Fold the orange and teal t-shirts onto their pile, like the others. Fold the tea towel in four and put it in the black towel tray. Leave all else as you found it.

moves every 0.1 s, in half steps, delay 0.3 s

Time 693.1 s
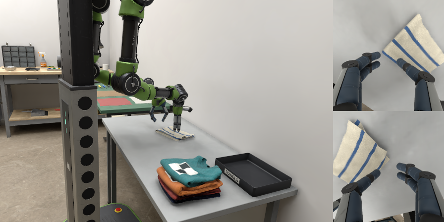C516 R521622600501600505499505400035t500473645i512526646m488526647e459547523 L494622636505600498599495486035t500527646i512474647m488474647e393547620

R497512510500514500500t500495500i500505500m500505500 L498514496500496500500t500503500i500497500m500497500
R496528519500528500500 L497528494500492500500
R493540529498540500500 L499542492500490500500
R494546531500546500500m500501500 L499546490500488500500
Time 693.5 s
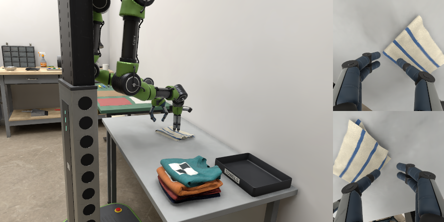C516 R521622601500600505499505400036t500473645i512526646m488526647e459547523 L494622636505600499599495486036t500527646i512474647m488474647e392547620

R494546533500548500500 L501548490500488500500
R494546533500546500500 L501546490500488500500
R495540525502534500500 L499540494500490500500
R496534515 L500534496
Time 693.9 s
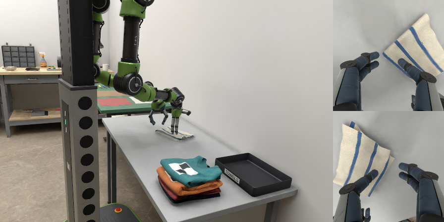C516 R520628605501600504478504402045t500468645i512531646m488530647e461548524 L494628635504600499600496492041t500530646i512472647m488471647e393547620

R495530505 L498530498
R496528500 L498528498
R498522500 L498522498
R500516500 L500516498
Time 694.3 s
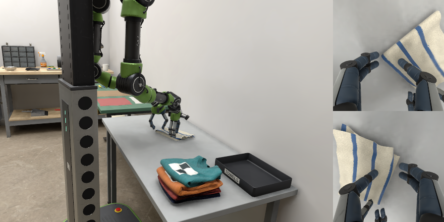C516 R520635609501600504462504408045t500468645i512531646m488530647e464548526 L494635634504600500600496497041t500530646i512471647m488471647e395548621

R500510500 L500512498
R498508498 L498508498
R498508498 L498508500
R498508498 L498506500
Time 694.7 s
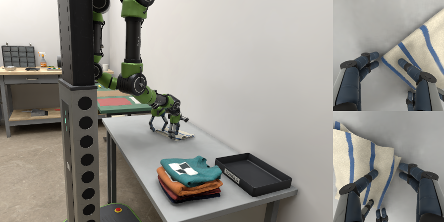C516 R520638609501600505461505408045t500468645i512531646m488530647e465548527 L494638634504600500600496497041t500530646i512471647m488471647e397548621

hold
hold
hold
R500504500498500500500t500502500i500498500m500498500 L500504498t500499500m500501500
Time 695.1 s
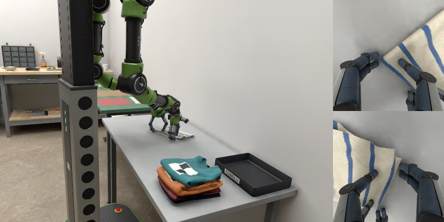C516 R520640609501600505461505408045t500468645i512531646m488531647e465548528 L494640634504600500600496497041t500530646i512471647m488471647e397548622

R500504502t500503500 L502504498t500496499i500503499m500503499
R500504504t500507498i500495499m500494499 L504504500t500492498i500506499m500506499
R501504506t500508498i500494499m500493499 L506504499t500492498i500507499m500507499
R501504506t500511497i500491498m500490498 L506502499t500490497i500509498m500509498
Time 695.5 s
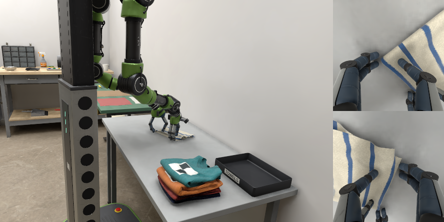C516 R520640609501600504461504408044t500469645i512530646m488530646e465548528 L494640634504600500600496497041t500529646i512471647m488471647e397548622

R503502506502500500500t500511498i500491499m500491499 L506502499t500493498i500506499m500506499
R503502506t500509498i500492499m500493499 L506500497500500498500t500492498i500507499m500507499
R502500504502500498500t500507499i500493499m500494499 L504500498t500493498i500506499m500506499
R500500504502500498500t500506499i500494499m500494499 L504500498t500493499i500505499m500506499
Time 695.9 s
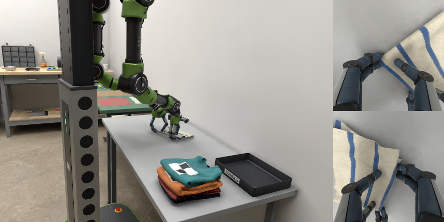C516 R520640610501600504461504408027t500478643i512523645m488522645e466548529 L495640634504600500600496497023t500520643i512480645m488480645e398548622

R500500504t500506499i500495499m500494499 L504500500502500498500t500494499i500505499m500505499
R501500506502500500500i500495499m500495499 L506498499t500495500i500504500m500504500
Rt500504500i500495500m500495500 L504498500502500496500t500495499i500504500m500504500
R503498506504500498500t500504500 L504498500500500496500t500495499i500504500m500504500
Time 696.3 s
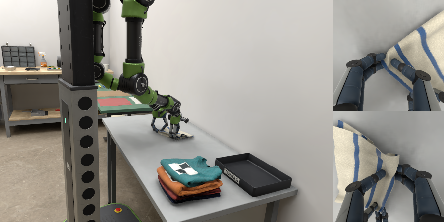C516 R521640611502600505461505408012t500486642i512516644m488515644e466548529 L496640634505600499600495497010t500513642i512486644m488486644e399548622

R501498506t500504499i500496499m500496499 L504500500500500496500t500495499i500505499m500504499
R501500506504500498500t500505499i500495499m500495499 L504500500500500496500m500504499
R501500506504500498500i500495499m500495499 L506500499500500496500t500496499i500505499m500505499
R500500504504500500500 L504498500500500496500t500496499
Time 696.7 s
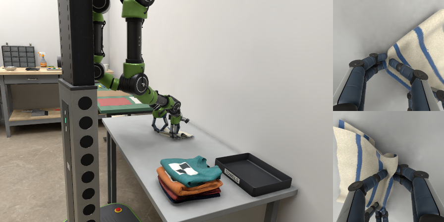C516 R521640612502600506461506408005t500490642i512512644m488512644e467548530 L497640634507600500600493497002t500509641i512489644m488490644e399548622

R500500502504500500500t500505499i500495499m500495499 Lt500495499
Li500505498m500505498
Ri500495498m500494498 L500500498t500494498i500506498m500506498
Rt500506498i500494498
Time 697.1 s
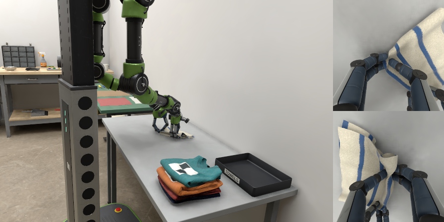C516 R521640613503600508461508408002t500491642i512511645m488510645e467548530 L498640634508600500600492497001t500508642i512490645m488490645e400548622

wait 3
Lm500507498
hold
hold
Lt500493498i500507498
hold
Lt500493497
Lt500492497m500508497
Li500508497
hold
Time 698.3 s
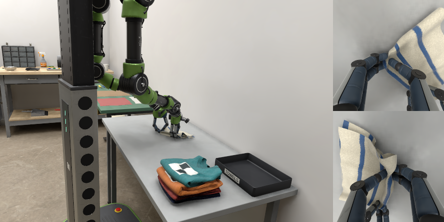C516 R522640613503600509461509408001t500492642i512511645m488510645e466548530 L498640634509600500600491497000t500508643i512490646m488490646e399548622

hold
R498494500 L500494500
R500488500 L500488500
R498482500i500494498m500494498 L500480500
R500476500i500494498 L500476500
R502468502 L500468502
R505460505m500493498 L502460504
R507454507t500506498 L507454507
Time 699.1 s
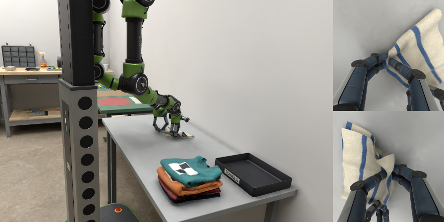C516 R522638613503600509461509408001t500492642i512510645m488510645e466548529 L499638634509600499600491497000t500508643i512490646m488490646e399548622

R509450509 L509452509
R511450509t500507497i500494498 L511450511
R511452509m500493497 L509452509
R507464505 L507464505
